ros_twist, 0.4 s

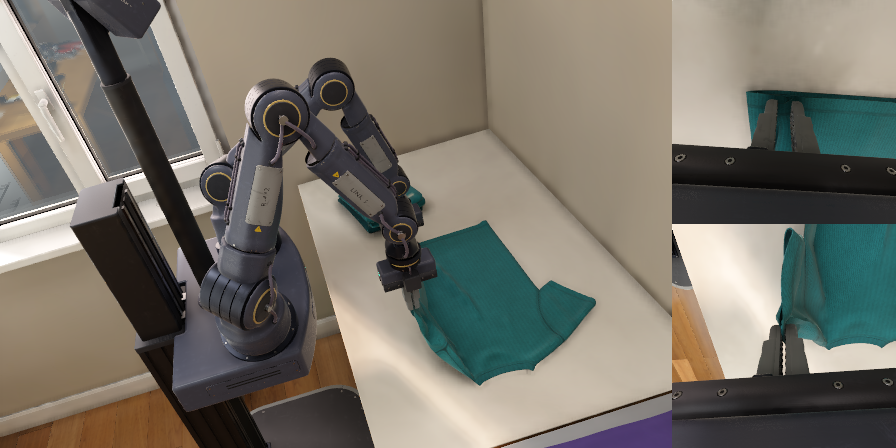R 381 -161 165, 0 0 -100, 100 0 0, 3. L 453 181 19, 0 0 -100, 100 0 0, 13. Base. Camera 227 -988 1048, 4 80 -60, 96 -20 -20

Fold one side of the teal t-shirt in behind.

right_twist: {linear: {x: -0.075, y: -0.001, z: -0.034}, angular: {x: 0.00, y: 0.00, z: 0.00}}
right_gripper: {position: 0.000}
left_twist: {linear: {x: 0.000, y: 0.000, z: 0.000}, angular: {x: 0.00, y: 0.00, z: 0.00}}
left_gripper: {position: 0.013}
cmd_vel: {linear: {x: 0.000, y: 0.000}, angular: {z: 0.000}}
